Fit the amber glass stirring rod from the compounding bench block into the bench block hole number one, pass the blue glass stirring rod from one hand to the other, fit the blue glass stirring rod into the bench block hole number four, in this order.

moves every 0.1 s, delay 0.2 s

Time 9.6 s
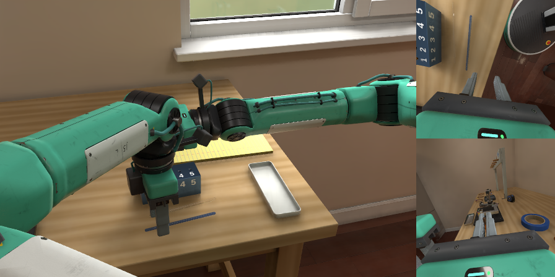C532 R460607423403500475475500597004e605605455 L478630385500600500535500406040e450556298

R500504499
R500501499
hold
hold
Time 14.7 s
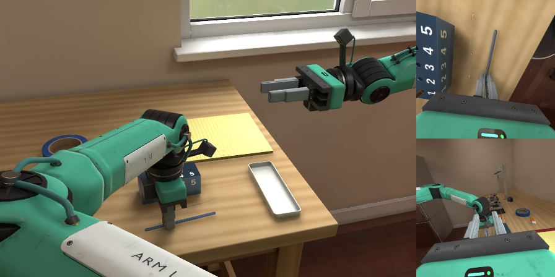C532 R527582423403499475475500597030e670561447 L480646401500600500535500406004e458567314

L502482500502499498500
L506474502505497494500
Re499503501 L508472503508496491500e493494487
L509477503508497490500
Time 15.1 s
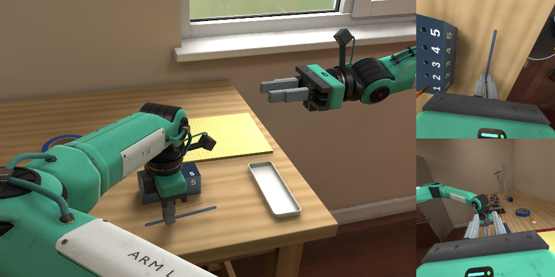C532 R527582423403499475475500597030e670561447 L481640402503600503537502407004e456565312

L510481504508497490500
L512484505508496489500
L513485505509495488500
L514485506511495486500
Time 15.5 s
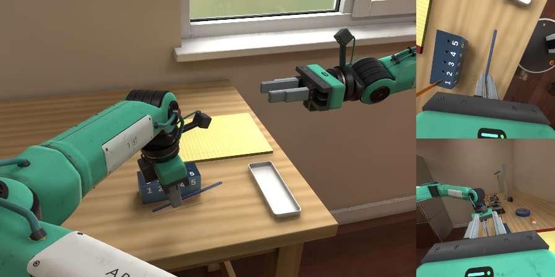C532 R527582423403499475475500597030e670561447 L485632404517597515543507410004e453565306

L515486507512495485500
L515488507512495484500
L515489507512495485500
L513489506511495487500
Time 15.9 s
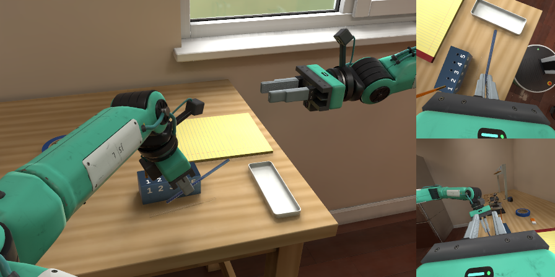C532 R527582423403499475475500597030e670561447 L492626407535588532551511415004e450572299

L513489505510495487500
L512490505510495487500
L512490505510496488500
L512490505510496488500
